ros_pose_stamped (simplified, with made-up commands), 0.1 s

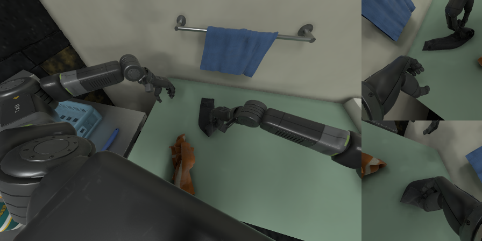R 431 25 60, -1 -1 -100, 53 85 -1, 0, tips 17 45 121, 20 61 126, 3 59 125, -13 53 121, -27 55 110. L 432 298 132, 0 0 -100, -84 54 0, 46, tips 15 -16 124, 21 -77 125, 4 -77 125, -13 -78 121, -28 -80 109. Base. Head 26 54. Camera 74 33 579, 50 25 -83, 43 -90 -1
right_pose: {position: {x: 0.4314, y: 0.0250, z: 0.0601}, orientation: {x: -0.277, y: -0.961, z: 0.004, w: 0.003}}
right_gripper: {position: 0.0003}
right_thumb: {thumb_x: 0.0173, thumb_y: 0.0450, thumb_z: 0.1211}
right_index: {index_x: 0.0205, index_y: 0.0615, index_z: 0.1258}
right_middle: {middle_x: 0.0032, middle_y: 0.0592, middle_z: 0.1250}
right_ring: {ring_x: -0.0127, ring_y: 0.0534, ring_z: 0.1213}
right_little: {little_x: -0.0272, little_y: 0.0554, little_z: 0.1096}
left_pose: {position: {x: 0.4317, y: 0.2980, z: 0.1317}, orientation: {x: -0.477, y: 0.879, z: 0.001, w: 0.001}}
left_gripper: {position: 0.0457}
left_thumb: {thumb_x: 0.0150, thumb_y: -0.0164, thumb_z: 0.1241}
left_index: {index_x: 0.0212, index_y: -0.0772, index_z: 0.1252}
left_middle: {middle_x: 0.0036, middle_y: -0.0770, middle_z: 0.1253}
left_ring: {ring_x: -0.0127, ring_y: -0.0776, ring_z: 0.1215}
left_little: {little_x: -0.0280, little_y: -0.0795, little_z: 0.1091}
base: {forward: 0.0000, left: 0.0000, turn_left: 0.000}
head: {pan: 0.449, tilt: 0.949}

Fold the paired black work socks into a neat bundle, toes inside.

right_pose: {position: {x: 0.4376, y: 0.0401, z: 0.0702}, orientation: {x: -0.314, y: -0.949, z: 0.022, w: 0.007}}
right_gripper: {position: 0.0000}
right_thumb: {thumb_x: 0.0181, thumb_y: 0.0638, thumb_z: 0.1119}
right_index: {index_x: 0.0200, index_y: 0.0435, index_z: 0.1188}
right_middle: {middle_x: 0.0044, middle_y: 0.0518, middle_z: 0.1217}
right_ring: {ring_x: -0.0127, ring_y: 0.0532, ring_z: 0.1213}
right_little: {little_x: -0.0271, little_y: 0.0553, little_z: 0.1096}
left_pose: {position: {x: 0.4317, y: 0.2980, z: 0.1318}, orientation: {x: -0.477, y: 0.879, z: 0.001, w: 0.001}}
left_gripper: {position: 0.0460}
left_thumb: {thumb_x: 0.0151, thumb_y: -0.0161, thumb_z: 0.1241}
left_index: {index_x: 0.0211, index_y: -0.0765, index_z: 0.1252}
left_middle: {middle_x: 0.0036, middle_y: -0.0766, middle_z: 0.1253}
left_ring: {ring_x: -0.0126, ring_y: -0.0769, ring_z: 0.1215}
left_little: {little_x: -0.0279, little_y: -0.0797, little_z: 0.1091}
base: {forward: -0.0001, left: 0.0002, turn_left: 0.000}
